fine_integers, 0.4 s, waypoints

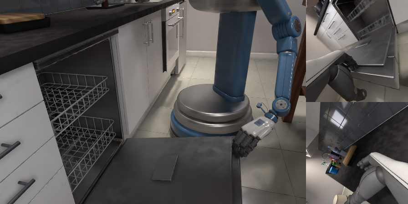R 680 -4 1056, 21 97 -14, 91 -24 -35, 136, tips 21 -15 175, 30 148 177, 6 149 178, -18 150 173, -40 147 146. L 145 554 276, 22 1 -97, -97 -11 -22, 88, tips 21 -13 177, 30 -121 178, 6 -125 179, -18 -119 173, -39 -124 155. Camera 838 1301 1049, -25 -85 -46, -95 30 -5
68032,-448,105645,-16008,-8787,-10391,13630,2121,-1549,17527,2994,14845,17698,561,14916,17795,-1781,14970,17269,-3987,14702,14586,14524,55415,27566,-22187,19770,-2375,8848,2089,-1279,17680,2995,-12053,17825,565,-12461,17857,-1759,-11926,17283,-3850,-12379,15491

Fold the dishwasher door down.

68038,-378,105652,-16003,-8790,-10393,13630,2119,-1548,17527,2995,14843,17699,560,14914,17796,-1782,14967,17270,-3987,14701,14587,13165,55841,19730,-24381,19607,-160,8454,2098,-1246,17680,2996,-12076,17825,554,-11655,17827,-1759,-12050,17240,-3860,-12381,15490
